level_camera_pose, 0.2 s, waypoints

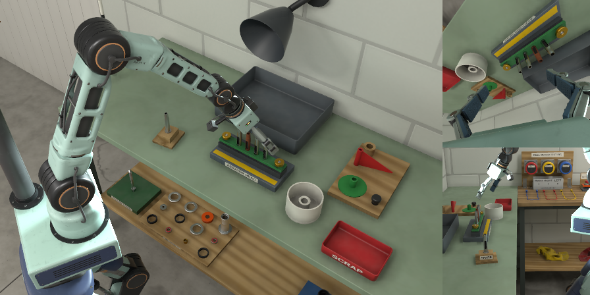R 109 1035 1059, 45 85 27, -52 0 85, 138. Base. Camera 2025, -1 71 70, 100 1 0
R527759515545585527448500585138 B500500500

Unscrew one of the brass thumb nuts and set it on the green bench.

R529760515542587526462491592098
